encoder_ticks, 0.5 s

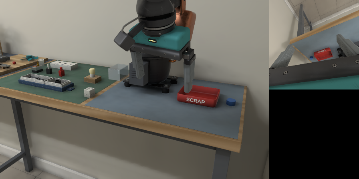R joints 39 -8 100 16 78 -47, 530 -303 172, 31 9 -95, -12 99 5, 110. Camera 119 -593 345, 69 63 -37, 67 -74 0
2492,1956,3181,2229,2931,1508,110

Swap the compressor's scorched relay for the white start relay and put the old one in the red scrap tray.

2352,1910,3284,2370,2713,1498,84
